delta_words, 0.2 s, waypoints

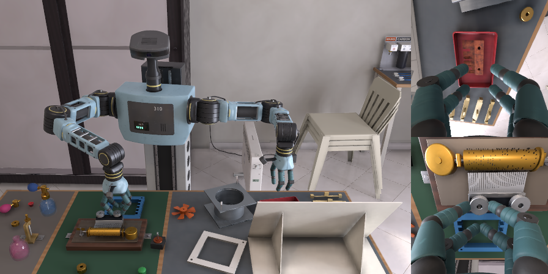R -312 850 1124, 0 100 0, -100 0 0, 21, tips 18 -19 130, 19 19 131, -19 7 126, -19 -5 126. L 288 813 1230, 0 100 0, -19 0 98, 31, tips 19 23 131, 19 -24 131, -19 -23 131, -19 23 131. Base. Camera 1733, 0 45 89, 100 0 0

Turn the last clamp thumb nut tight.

R right 7 near 2 cw 22 close 15t500516494i500476489m500489495r500510495 L right 0 open 1t500500500i500500500m500500500r500499500 B500500500
